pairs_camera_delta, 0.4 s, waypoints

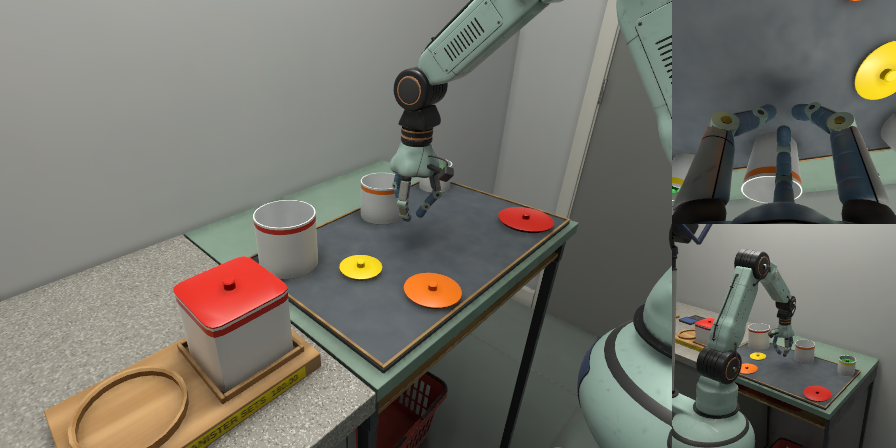R 156 -27 884, 2 87 49, -100 1 2, 22, tips 0 -19 146, 16 9 146, -16 9 146. Base. Camera 1393, -3 -88 -48

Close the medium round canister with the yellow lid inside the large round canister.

position x=-102 y=+64 z=-68 rotation rx=-0.7 ry=+0.1 rz=-0.2 grip=+1 thumb thumb_x=+0 thumb_y=+0 thumb_z=+0 index index_x=+0 index_y=+0 index_z=+0 middle middle_x=+0 middle_y=+0 middle_z=+0 | base forward=+0 left=+0 turn_left=+0.0
